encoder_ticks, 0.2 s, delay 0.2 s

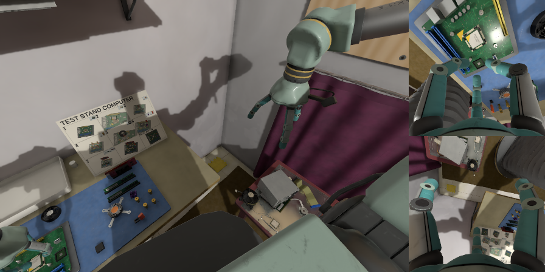R joints -8 125 6 123 -84 82 98, 340 -395 1146, 0 0 -100, 0 100 0, 142, tips 0 -82 147, 71 41 147, -71 41 147. L joints 70 70 -91 116 -132 90 36, 386 373 894, 0 0 -100, 97 26 0, 34, tips 0 27 147, 21 -12 147, -21 -12 147. Torso joints 431. Base. Camera 97 -34 1473, 63 -30 -71, -43 -90 0
1962,3474,2112,3449,1087,2978,3168,142,0,-82,147,71,41,147,-71,41,147,2846,2849,1014,3370,549,3073,2460,34,0,27,147,21,-12,147,-21,-12,147,431,0,0,2048

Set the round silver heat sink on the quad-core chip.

1962,3474,2112,3449,1087,2978,3168,142,0,-82,147,71,41,147,-71,41,147,2878,2712,999,3364,522,3125,2571,65,0,41,147,35,-20,147,-35,-21,146,431,0,0,2048
